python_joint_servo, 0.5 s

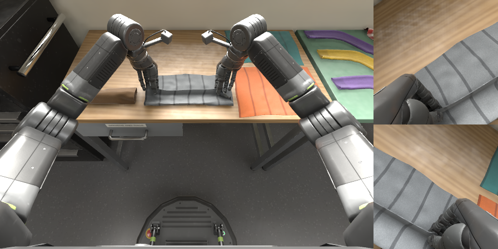R joints 68 22 -49 79 55 -98 45, 557 -117 800, -48 14 -87, 88 0 -48, 0, tips 14 39 125, 20 51 126, 4 49 126, -12 45 121, -28 49 109. L joints 67 21 -47 78 53 -99 44, 557 115 801, -48 -15 -86, -87 0 49, 0, tips 12 -40 125, 17 -51 125, 3 -50 127, -13 -47 122, -28 -48 110. Torso joints 203. Base. Head 0 52. Camera 134 0 1271, 50 0 -86, 0 -100 0
right.servo_j([1.182, 0.392, -0.861, 1.371, 0.961, -1.708, 0.781])
right.gripper.move(0.000)
right.move_thumb(0.014, 0.039, 0.125)
right.move_index(0.020, 0.051, 0.126)
right.move_middle(0.004, 0.049, 0.126)
right.move_ring(-0.012, 0.045, 0.121)
right.move_little(-0.028, 0.049, 0.109)
left.servo_j([1.164, 0.371, -0.822, 1.367, 0.932, -1.731, 0.764])
left.gripper.move(0.000)
left.move_thumb(0.012, -0.040, 0.125)
left.move_index(0.017, -0.051, 0.125)
left.move_middle(0.003, -0.050, 0.127)
left.move_ring(-0.013, -0.047, 0.122)
left.move_little(-0.028, -0.048, 0.110)
torso.move(0.203)
base.move(0.000, 0.000, 0.000)
head.move(0.000, 0.907)

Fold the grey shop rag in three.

right.servo_j([1.190, 0.379, -0.863, 1.335, 0.969, -1.719, 0.771])
right.move_thumb(0.018, 0.064, 0.114)
right.move_index(0.019, 0.037, 0.120)
right.move_middle(0.005, 0.041, 0.122)
left.servo_j([1.176, 0.356, -0.828, 1.329, 0.936, -1.743, 0.752])
left.move_thumb(0.018, -0.065, 0.115)
left.move_index(0.019, -0.036, 0.120)
left.move_middle(0.004, -0.042, 0.123)
left.move_ring(-0.012, -0.047, 0.122)
left.move_little(-0.027, -0.049, 0.109)
head.move(-0.002, 0.906)
